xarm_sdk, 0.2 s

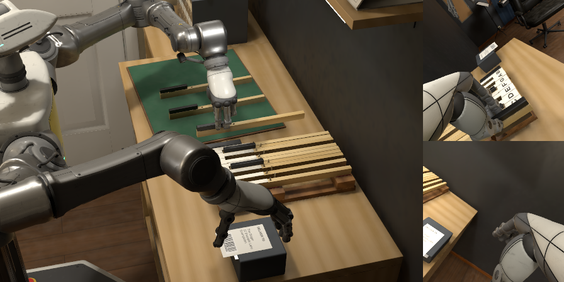R 472 -513 286, 0 0 -100, 100 0 0, 104, tips 9 -10 133, 25 112 135, 7 113 135, -11 113 131. L 551 37 125, 5 0 -100, -5 100 -1, 6, tips 16 -38 134, 26 -60 136, 6 -61 135, -11 -45 61. Base. Camera 228 -1284 1152, 17 76 -63, 97 -23 -1
right.set_servo_cartesian([471.9, -512.8, 286.3, -179.8, -0.1, 90.0])
right.set_gripper_position(850)
right.move_thumb(8.8, -10.0, 133.1)
right.move_index(24.9, 112.2, 134.9)
right.move_middle(6.5, 112.7, 135.3)
right.move_ring(-11.4, 113.1, 131.3)
left.set_servo_cartesian([550.5, 37.1, 125.3, -179.6, 2.7, -177.2])
left.set_gripper_position(50)
left.move_thumb(16.5, -38.3, 134.5)
left.move_index(25.6, -60.0, 135.8)
left.move_middle(6.4, -61.2, 135.0)
left.move_ring(-10.7, -45.1, 60.8)
base.move(0.0, 0.0, 0.0)

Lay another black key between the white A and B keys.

right.set_servo_cartesian([471.5, -512.6, 286.7, -179.9, -0.1, 90.0])
left.set_servo_cartesian([568.5, -14.8, 125.5, -178.9, 5.0, -178.1])
left.set_gripper_position(0)
left.move_thumb(17.5, -56.4, 128.4)
left.move_index(23.8, -49.0, 131.9)
left.move_middle(6.0, -53.9, 131.4)
left.move_ring(-10.7, -46.6, 60.4)
base.move(-0.1, -0.2, 0.0)
